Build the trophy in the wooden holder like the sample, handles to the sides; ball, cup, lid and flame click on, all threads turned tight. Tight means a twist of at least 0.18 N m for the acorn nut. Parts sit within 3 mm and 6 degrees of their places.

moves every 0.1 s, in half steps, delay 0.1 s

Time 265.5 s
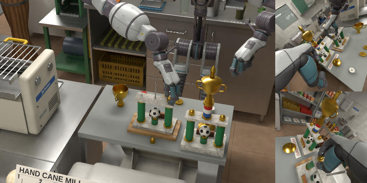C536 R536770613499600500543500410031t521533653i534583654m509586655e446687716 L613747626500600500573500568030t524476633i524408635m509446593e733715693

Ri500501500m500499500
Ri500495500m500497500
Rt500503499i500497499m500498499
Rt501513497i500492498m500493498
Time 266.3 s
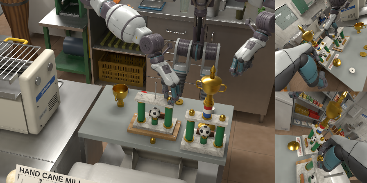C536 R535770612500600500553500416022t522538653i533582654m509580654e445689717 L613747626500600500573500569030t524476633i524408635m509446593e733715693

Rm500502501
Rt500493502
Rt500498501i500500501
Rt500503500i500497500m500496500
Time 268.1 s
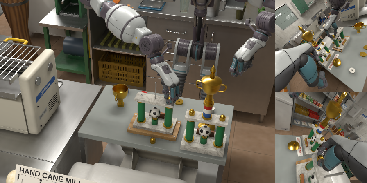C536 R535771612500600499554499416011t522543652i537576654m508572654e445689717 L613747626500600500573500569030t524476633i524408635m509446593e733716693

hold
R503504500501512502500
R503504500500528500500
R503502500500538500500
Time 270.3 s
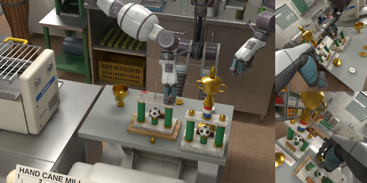C536 R536771613500600500490500400016t511541651i534578654m507576654e451687711 L613747626500600500573500569030t524476633i524408635m509446593e733715693

Rt508493502i499510501
Rt507496502i499508501m501503500
Rt504499501i500506501
R500500497t502501500i500505501
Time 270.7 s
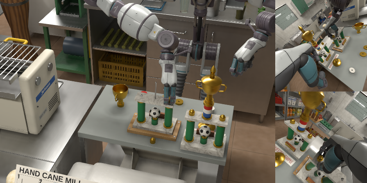C536 R536771613500600500490500400033t520532653i533587654m508584654e451687711 L613747626500600500573500569030t524476633i524408635m509446593e733715693

R500486497
R502470499
R499454498500494500500i500497500
R499448498500488497500i501494500e493472515
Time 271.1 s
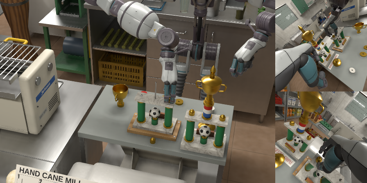C536 R536766612500600500491500400034t521533653i533591655m508583654e451685712 L613747626500600500573500569030t524476633i524408635m509446593e733715693

R497452485500480497500i501494500
R492460471500472497500i500495500
R484484460502468496500
R477504450501466494500
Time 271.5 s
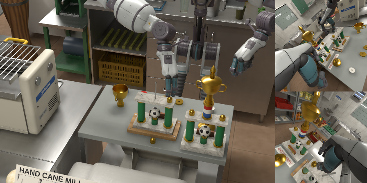C536 R535757609501600500508500400030t521533653i534583655m508583654e450681714 L613747626500600500573500569030t524476633i524408635m509446593e733715693

R468522452501464494500
R464532459501464494500e493536497
R465538468501464494500e495542496
R467544474501464494500e497554495
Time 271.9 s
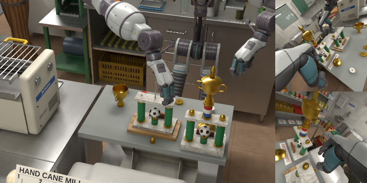C536 R529761600504600502531501405029t521533653i533583655m508583654e449687714 L613747626500600500573500569030t524476633i524408635m509446593e733715693

R468548479501464494500e501562494
R470556482502462496500e506568491
R474558484502462496500e511570485
R479560488502464496500e519568482
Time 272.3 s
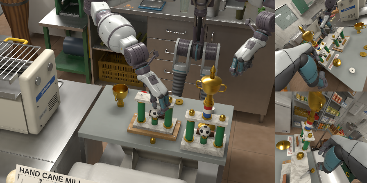C536 R522772595507600505558500419029t521533653i533583655m508583654e449699712 L613747626500600500573500569030t524476633i524408635m509446593e733715693

R483558490503464498500e527564479
R487556492503462498500e533558474
R489566495505464497500e540558469
R494564495503464498500e544550469
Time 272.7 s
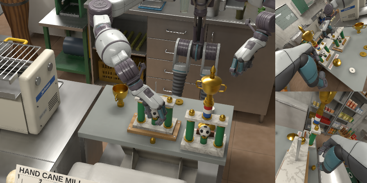C536 R519786593508599510578500438029t521533653i533583655m508583654e454713707 L613747626501600500573499569030t524476633i524408635m509446593e733715693

R495550493502468499500
R498548497504472499500
R499538498503480500500
R500526500501488502500
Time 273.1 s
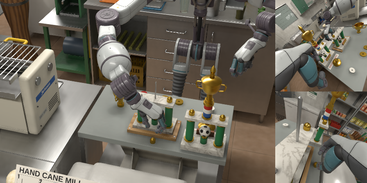C536 R518796592507599514590500457029t521533653i533583655m508583654e464723701 L613747626501600500573500569030t524476633i524408635m509446593e733715693

R498518501
R498514501
hold
hold
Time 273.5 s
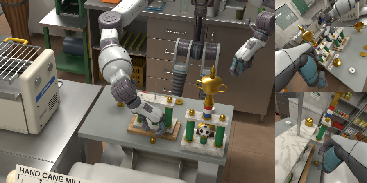C536 R517800592506599514592501460029t521533653i533583655m508583654e467726699 L613747626500600500573500569030t524476633i524408635m509446593e733715693

hold
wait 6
R500498500
hold
hold
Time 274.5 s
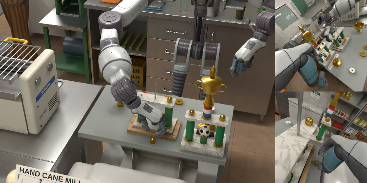C536 R517800592505599514592501460029t521533653i533583655m508583654e467726699 L613747626500600500573500569030t524476633i524408635m509446593e733715693

hold
R502512499
R502524496
R502540499
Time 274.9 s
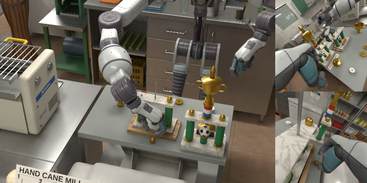C536 R517801592506599514592501460029t521533653i533583655m508583654e467726699 L613747626500600500573500569030t524476633i524408635m509446593e733715693

R502544499e514518495
R500542497e514516495
R499534498e512514496
R498526501e506514498
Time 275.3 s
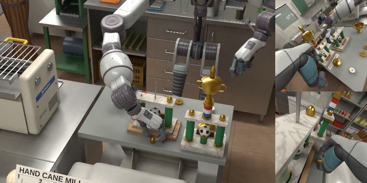C536 R518809592506599514592501460029t521533653i533583655m508583654e471730698 L613747626500600500573500569030t524476633i524408635m509446593e733715693

R500514500
hold
hold
R502500499
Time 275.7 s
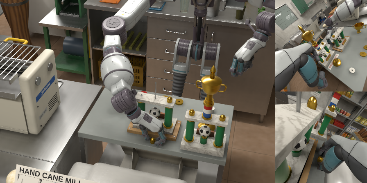C536 R518813592506599514592501460029t521533653i533583655m508583654e472732698 L613747626500600500573500569030t524476633i524408635m509446593e733715693

hold
hold
hold
Rt500502501i500496500m501498501
Rt500503501i500494500m501496501
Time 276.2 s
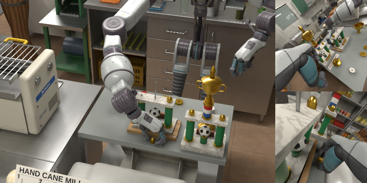C536 R518813592505599514592501460029t521533653i533583655m508583654e472732698 L613747626500600500573500569030t524476633i524408635m509446593e733715693

Rt500504500i500494500m500496500
Rt500506500i500494500m500494500
Rt500506500i500494500m500494500
Rt500500499i500499500m500495500
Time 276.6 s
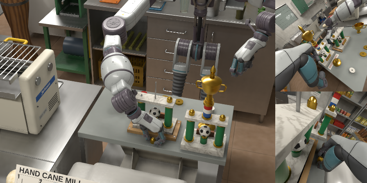C536 R518813592505599514592501460020t521537654i534576655m509579655e472732698 L613747626500600500573500569030t524476633i524408635m509446593e733715693

Rt501504499i500497499m500499499
Rt501509497i499495498m500498498
Rt501512497m500498498
Rm500497499
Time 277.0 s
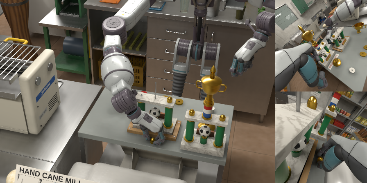C536 R518813592506599514592501460017t521538653i534574655m509576654e472732698 L613747626500600500573500569030t524476633i524408635m509446593e733715693

R500492500t502509498i499494498
R500480500
R498460501
R493440505
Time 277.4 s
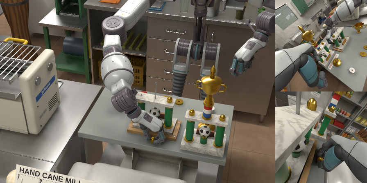C536 R518812592505599514592501460016t520539653i534574655m509576654e471732698 L613747626500600500573500569030t524476633i524408635m509446593e733715693

R486418508t502510498m499496498e466456511
R479404515t503511497e460446516
R471398521t503512497i499493498m500495498e456444524
R465398527e454448528
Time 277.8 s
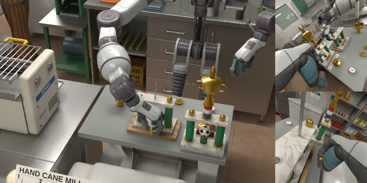C536 R515795593505599514592501460016t521539653i534575655m509575654e464723701 L613747626500600500573500569030t524476633i524408635m509446593e733716693

R463402534e453452534
R462406539e449456539
R464414550e446458548
R472432564e444466556
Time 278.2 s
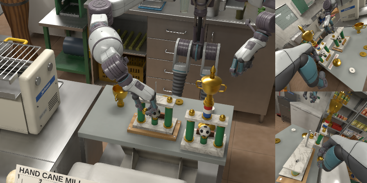C536 R507774600505599513592501460015t521540653i535575655m509576654e453712708 L613747626500600500573500569030t524476633i524408635m509446593e733715693

R485450572e445476561
R499478574e451490559
R509504565e462502547
R511508544e476502532
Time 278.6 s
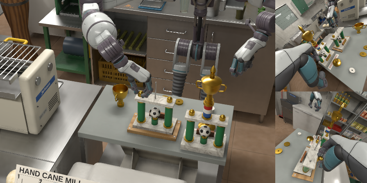C536 R504763615505599513592501460015t521540653i535575655m509576654e441707721 L613747626500600500573500569030t524476633i524408635m509446593e733715693

R509508523
R506504508i498492497
hold
hold
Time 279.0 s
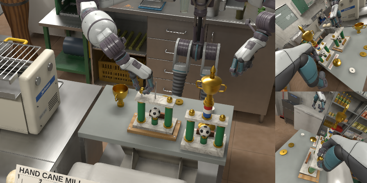C536 R505765621505599514592501460015t521540653i535575655m509576654e438707726 L613747626500600500573500569030t524476633i524408635m509446593e733715693

hold
hold
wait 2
R496504498
R493510497
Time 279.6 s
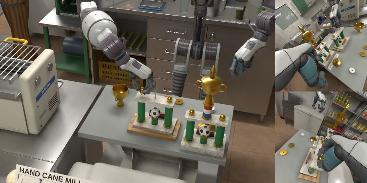C536 R505765621506599514592501460015t521539653i534574655m509575654e438707726 L613747626500600500573500569030t524476633i524408635m509446593e733715693

R494514499
R498514501
R500512500
R500512500
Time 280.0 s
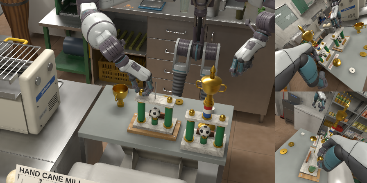C536 R505767621506599514592501460015t521539653i534574655m509575654e438709726 L613747626500600500573500569030t524476633i524408635m509446593e733715693

hold
hold
hold
Rt503509498i498494498m500497499
Rt501503500i499498500m500499500
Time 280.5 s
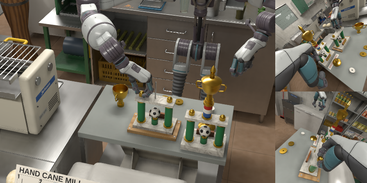C536 R505769621506599514592501460017t521539653i534575655m509576654e438709726 L613747626500600500573500569030t524476633i524408635m509446593e733715693

Rt500499500i501500500m500501500
Ri501500500
Rt500499500i500501500m500501500
Rt500499500m500501500
Rt500497500i499503500m500504500
Rt500496500i499504499m500505500
Rt500498500
Ri500503500m500501500
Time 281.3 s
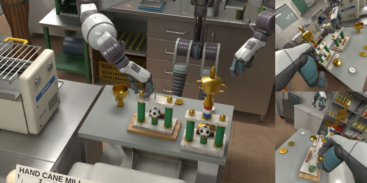C536 R505769621506599514592501460024t521535653i534579655m509580654e438709726 L613747626500600500573500569030t524476633i524408635m509446593e733715693

hold
hold
Rt501500500
R500500503492500503500
R501502504485500506500
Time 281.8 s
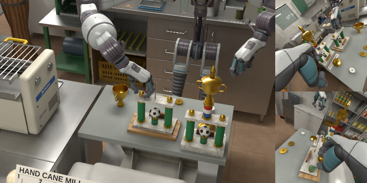C536 R505769621505599514592501460027t521535653i534582655m509581654e438709726 L613747626500600500573500569030t524476633i524408635m509446593e733715693

R502502506481500508500
R502500506481500508500
R501500504488500504500e488490518
R498500501496500501500
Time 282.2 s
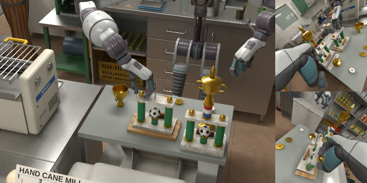C536 R505769622500600501592501460027t521535653i534582655m509581654e435709731 L613747626500600500573500569030t524476633i524408635m509446593e733715693

hold
hold
hold
hold
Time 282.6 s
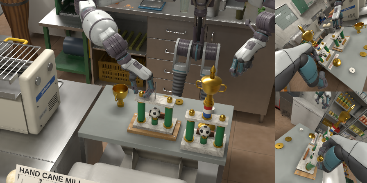C536 R504769622500600500592500460027t521535653i534582655m509581654e434708732 L613747626500600500573500569030t524476633i524408635m509446593e733715693

R501500502t500504500i500495500m500497500
R501502502t500505500i500494500m500495500
Rt500505500m500495500
R499502498500504500500t500503499i499498499m500499499
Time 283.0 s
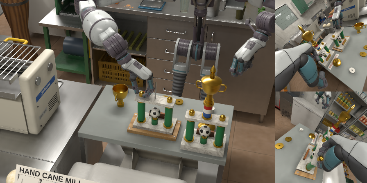C536 R505769622500600500592500460019t522538653i534577655m509579655e434708732 L613747626500600500573500569030t524476633i524408635m509446593e733715693

R500502500500528500500t501509497i499496498m499497498
R498500501500554500500
R500498503498566501500t501511496i499495498m500496498
R500498500497566500500t502518494i498490497m500492497e484464529
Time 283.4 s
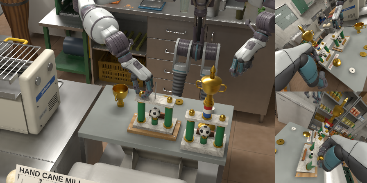C536 R504770622499600501578501437016t522541652i534577654m509577653e432706735 L613747626500600500573500569030t524476633i524408635m509446593e733715693

R502498499497564500500t503523492i497487496m500490496
R502498499498562501500t503526490i497485495m499488495e493484515
R500498500498562501500t503527490i497485495
R500498500497566500500t503525491m499489496
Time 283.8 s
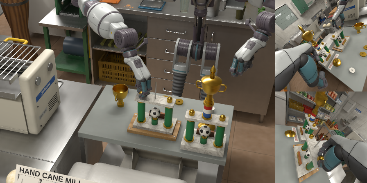C536 R505770622499600500541501409014t521542652i534576654m509576653e429700740 L613747626500600500573500569030t524476633i524408635m509446593e733715693

R499498498497570500500t503524491i498486495m500490496
R499498498500570500500t503521493i498487496m500491497
R500498497500578500500t502519494i498488497m500493497
R500498497498588501500t501517495i498490497e534496441
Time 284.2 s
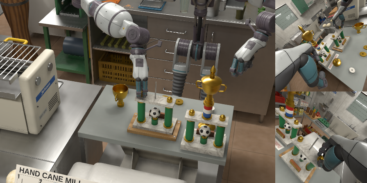C536 R505770622500600500490500400014t522542652i534576654m509575653e431701737 L613747626500600500573500569030t524476633i524408635m509446593e733715693

R500498497500598503500t501515495i498492497m500495498
R500498497501608502500t501512496i498493497m500497498e561500410
R499498498501614502500t501511497i499494498m500498499
R499498498501614502500t501510497e579514407
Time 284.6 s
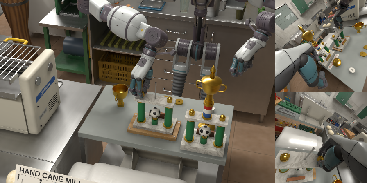C536 R505770622501600499425501434015t521540653i534576654m509575653e440702723 L614747626501600500573500569030t524476633i524408635m509446593e733715693

R499500498502614503500t501515496i498493498m500496499e582498412
R500500500502616503500e588452416
R500500500504616502500t502516495i498493498e589414425
R500500500503618500500t502515496i499493498e590400436
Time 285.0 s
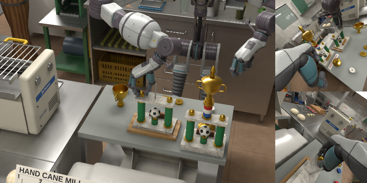C536 R506770622501600499400501503015t521540653i534575654m509575653e456700705 L613747626501600500573500569030t524476633i524408635m509446593e733715693

R498498501503610500500t502513496e583410451
R498498501503570500500t502512497m500497499e554444472
R498498501i499494498
R497498502502506499500t502511497
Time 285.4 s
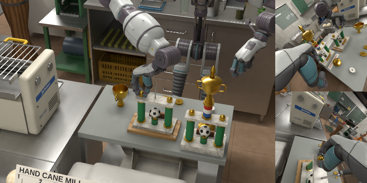C536 R505770621499600499428500570015t521540653i534575654m509575654e471683695 L614747626500600500573499569030t524476633i524408635m509446593e733715693

Ri499495499m500497499
R500498503502500499500t502510497m500498499
Ri499496499
Rt502509498
